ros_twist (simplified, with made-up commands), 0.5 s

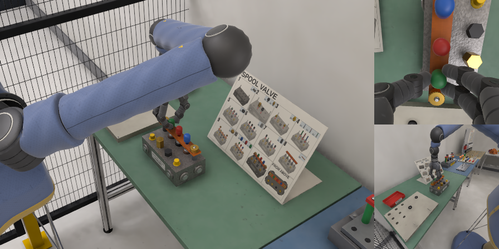R 636 -162 123, 0 0 -100, -99 12 0, 13, tips 0 -18 176, 15 17 178, -15 17 177. Base. Camera -191 -1191 1174, 51 59 -63, 75 -66 0

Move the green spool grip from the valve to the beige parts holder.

twist: {linear: {x: -0.001, y: 0.000, z: 0.016}, angular: {x: 0.00, y: 0.00, z: 0.00}}
gripper: {position: 0.000}
thumb: {thumb_x: 0.000, thumb_y: 0.031, thumb_z: -0.019}
index: {index_x: 0.000, index_y: -0.026, index_z: -0.015}
middle: {middle_x: 0.000, middle_y: -0.028, middle_z: -0.014}
cmd_vel: {linear: {x: 0.000, y: 0.000}, angular: {z: 0.000}}
